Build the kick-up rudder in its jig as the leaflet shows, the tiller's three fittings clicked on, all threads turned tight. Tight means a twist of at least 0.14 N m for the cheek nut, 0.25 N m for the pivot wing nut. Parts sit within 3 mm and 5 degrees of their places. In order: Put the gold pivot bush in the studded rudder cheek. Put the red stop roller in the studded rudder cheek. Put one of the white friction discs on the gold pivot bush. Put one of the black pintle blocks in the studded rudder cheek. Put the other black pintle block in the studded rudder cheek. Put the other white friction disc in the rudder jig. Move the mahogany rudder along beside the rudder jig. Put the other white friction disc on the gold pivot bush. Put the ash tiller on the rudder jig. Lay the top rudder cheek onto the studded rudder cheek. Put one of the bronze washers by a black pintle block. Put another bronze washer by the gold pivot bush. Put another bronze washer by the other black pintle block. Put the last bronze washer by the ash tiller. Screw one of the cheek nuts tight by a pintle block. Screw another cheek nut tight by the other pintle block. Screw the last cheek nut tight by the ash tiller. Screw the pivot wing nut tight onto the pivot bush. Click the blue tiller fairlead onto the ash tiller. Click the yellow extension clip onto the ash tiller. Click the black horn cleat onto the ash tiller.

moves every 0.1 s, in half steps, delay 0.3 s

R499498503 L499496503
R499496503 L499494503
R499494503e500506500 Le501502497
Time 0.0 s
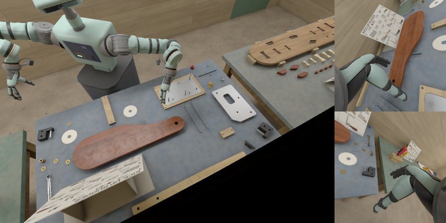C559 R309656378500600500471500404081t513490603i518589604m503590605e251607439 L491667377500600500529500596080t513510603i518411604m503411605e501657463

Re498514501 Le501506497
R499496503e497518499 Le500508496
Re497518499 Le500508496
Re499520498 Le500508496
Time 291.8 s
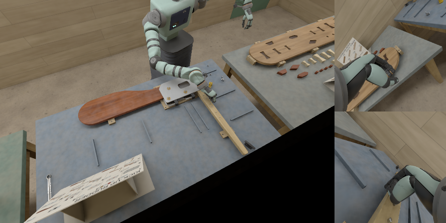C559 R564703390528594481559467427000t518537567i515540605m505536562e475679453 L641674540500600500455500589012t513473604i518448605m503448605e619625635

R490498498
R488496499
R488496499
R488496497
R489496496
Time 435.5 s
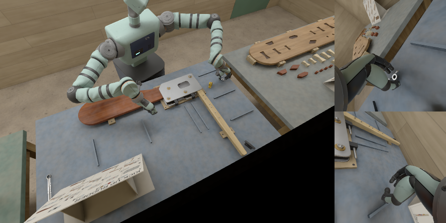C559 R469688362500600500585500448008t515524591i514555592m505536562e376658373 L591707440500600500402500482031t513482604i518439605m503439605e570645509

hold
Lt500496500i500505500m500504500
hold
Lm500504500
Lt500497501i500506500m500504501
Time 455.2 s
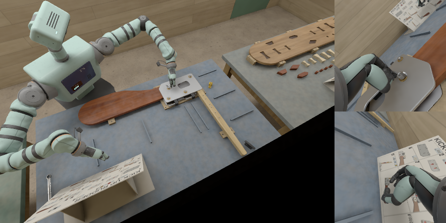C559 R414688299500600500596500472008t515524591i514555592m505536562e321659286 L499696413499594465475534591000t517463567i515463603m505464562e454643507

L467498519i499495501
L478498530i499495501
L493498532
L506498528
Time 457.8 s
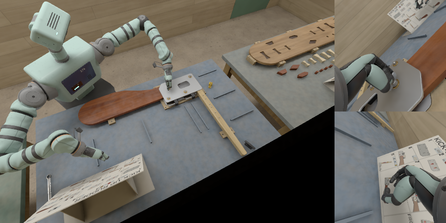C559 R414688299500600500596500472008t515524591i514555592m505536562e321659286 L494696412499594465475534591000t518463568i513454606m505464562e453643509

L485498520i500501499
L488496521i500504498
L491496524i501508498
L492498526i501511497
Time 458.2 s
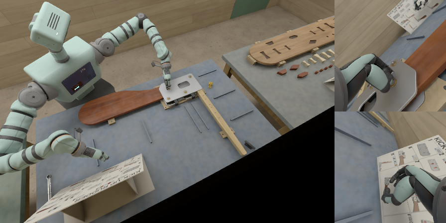C559 R414688299500600500596500472008t515524591i514555592m505536562e321659286 L492696415500594465475534591000t518463568i512447607m505464562e450640510

L495498528i502515496
L500498529
L501498526i503521495e497506503
L499500522i503523495e499510503
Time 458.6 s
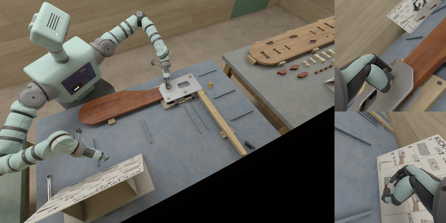C559 R414688298500600500596500472008t515524591i514555592m505536562e321658286 L491696417499594465475534591000t518463568i512441608m505464562e448638512

Li504526494e499508503
Li504527493
Li505530492
Li505531492
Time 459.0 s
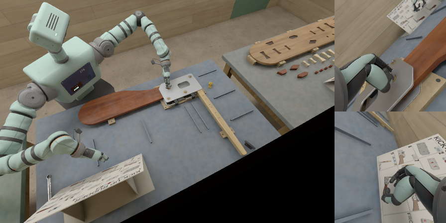C559 R414688298500600500596500472008t515524591i514555592m505536562e321658286 L491696418499594465475534591000t518463568i511439608m505464562e448639513

Li505533490
L490502518i503534489
L483502516i503535488
Li505538487
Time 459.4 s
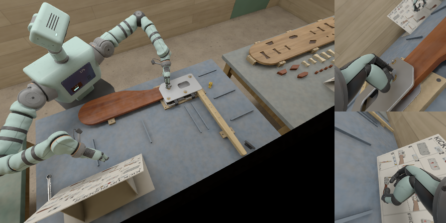C559 R414688299500600500596500472008t515524591i514555592m505536562e321658286 L492696418499594465475534591000t518463568i514440608m505464562e448639513

L489500520i506540485e496508506
Li508542484e498514505
Li509544483
Li509545481
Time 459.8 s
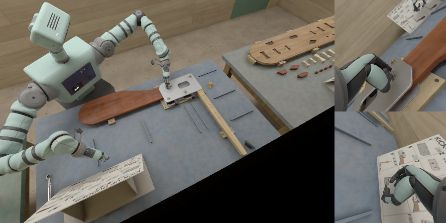C559 R414688298500600500596500472008t515524591i514555592m505536562e321658286 L491696418500594465475534591000t518463568i511439608m505464562e447638513

Li510546481
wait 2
L494500511
L497498503
L497498499
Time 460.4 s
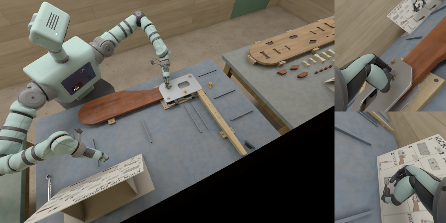C559 R414688298500600500596500472008t515524591i514555592m505536562e321658286 L491696418500594465475534591000t518463568i511439608m505464562e447639513

L497496499i509541481
L494488505
L492478510503502501500
L492464510515502500500
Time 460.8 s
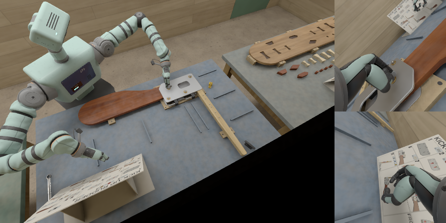C559 R414688299500600500596500472008t515524591i514555592m505536562e321658286 L492695416500594465475534591000t518463568i513452607m505464562e449641512

L491452509528502498500
L494450501541502499500i502506496
L502456495550500499500i498490506
L506472493534498498500i497487507
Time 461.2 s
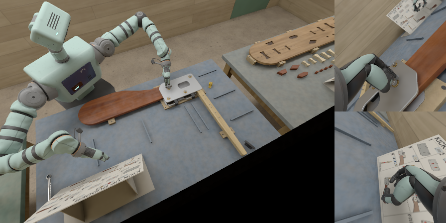C559 R414688300500600500596500472008t515524591i514555592m505536562e321658286 L491690416499596473476526593000t517464568i517474597m505464562e449636511

L503486497t500499500i498489505
Li499494502
hold
Li499496501
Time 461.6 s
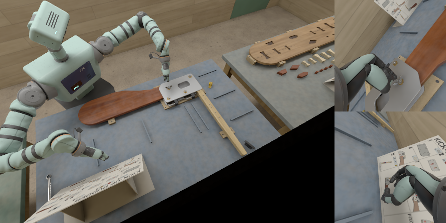C559 R414688299499600500596501472008t515524591i514555592m505536562e321659286 L491683416500600499476501597000t517463568i515464603m505464562e454638505

hold
L501500497i500499501
hold
L498498501i500499500
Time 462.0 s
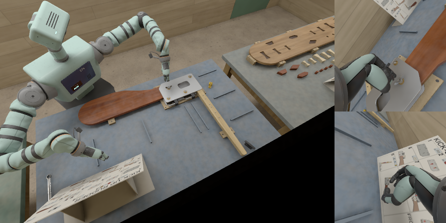C559 R414688299500600500596500472008t515524591i514555592m505536562e321659286 L491683417500600499476501597000t517463568i515462604m505464562e454637505

Li500498501
hold
Li500499500
L498506496494498501500
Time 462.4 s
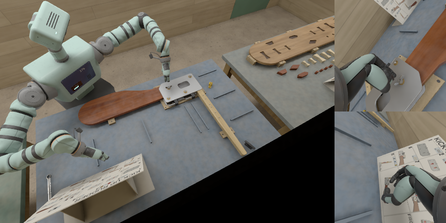C559 R414688299500600500596500472008t515524591i514555592m505536562e321658286 L491683416500600499476501597000t517463568i515461604m505464562e455638505

L499518489478496501500
L500526485470496501500
L500530485465496501500
L501532488467496500500
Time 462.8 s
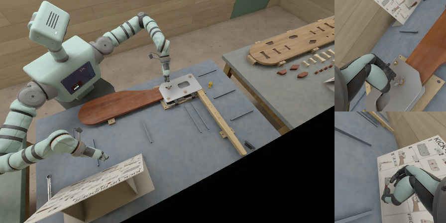C559 R414688299500600500596500472008t515524591i514555592m505536562e321659286 L491685415500600495475505597000t517463568i515460604m505464562e454638506

L500530496473498499500
L499524498484498499500
L498520501493498499500
L495512504
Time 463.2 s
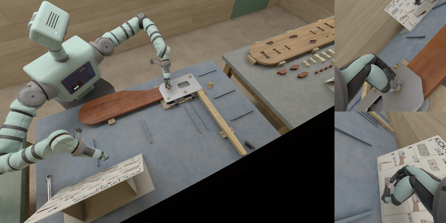C559 R414688299500600500596500472008t515524591i514555592m505536562e321659286 L492692412500596471472528592000t517463568i515460604m505464562e452643509

L493504510
L494498511
L493496514
L493496514
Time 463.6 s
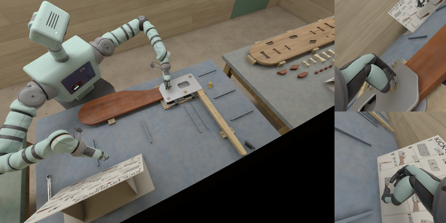C559 R414688299500600500596500472008t515524591i514555592m505536562e321659286 L492696412501594466472533590000t517463568i515460604m505464562e451645510

L493498514
L491496515i500505499
L492496517
L493498514i501512496
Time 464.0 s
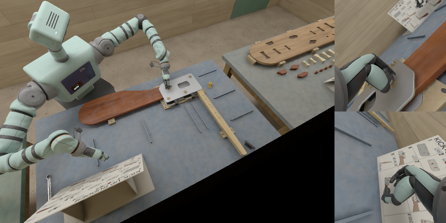C559 R414688299500600500596500472008t515524591i514555592m505536562e321659286 L491696414501594466472533590000t517463568i514455606m505464562e450643512

L496498511i502513496
Li502515496
Li503517495
Li503516495
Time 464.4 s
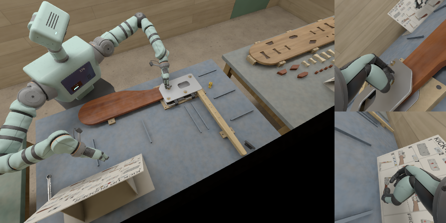C559 R414688299500600500596500472008t515524591i514555592m505536562e321658286 L490696416501594466472533590000t517463568i513449607m505464562e449641512

Li503518494
Li503519494
L496498511i503520493
L494498516i503521493
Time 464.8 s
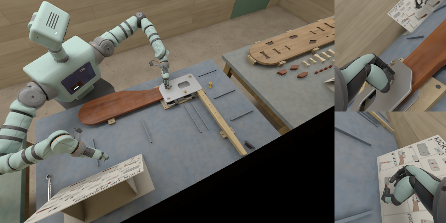C559 R414688299500600500596500472008t515524591i514555592m505536562e321658286 L490696416501594466472533590000t517463568i514450607m505464562e449641512

L496498520i500519493
L499498516i500501499
L500498509i500498501
Li500497501
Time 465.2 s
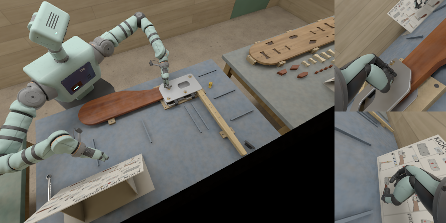C559 R414688299500600500596500472008t515524591i514555592m505536562e321658286 L489696418501594466472533590000t517463568i516466602m505464562e447640513

hold
hold
Li499498501
L497496503
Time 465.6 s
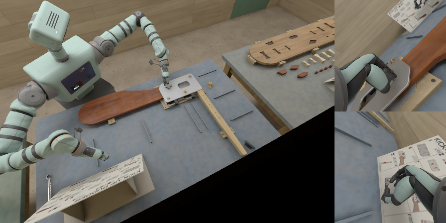C559 R414688299500600500596500472008t515524591i514555592m505536562e321659286 L490696419501594466472533590000t517464568i516463603m505464562e447640514

hold
Li500498501
hold
hold
